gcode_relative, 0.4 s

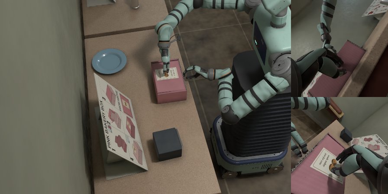R 556 -34 110, 1 4 -100, 15 99 4, 24, tips 13 21 105, 17 58 105, 3 58 105. L 449 -33 37, 81 -8 -58, -54 29 -79, 14, tips 13 -26 104, 18 -53 105, 3 -53 106. Base. Camera 715 1206 1496, -2 -61 -79, -99 10 -6

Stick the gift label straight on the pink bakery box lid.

T1 G91 G1 X-2.4 Y4.6 Z-19.8
T2 G91 G1 X-13.5 Y32.5 Z26.0 A-0.9 B-3.3 C2.3 S59.0
T2 M100 (thumb) -0.1 18.1 0.2
T2 M100 (index) 0.0 -17.9 0.2
T2 M100 (middle) 0.0 -18.6 0.1
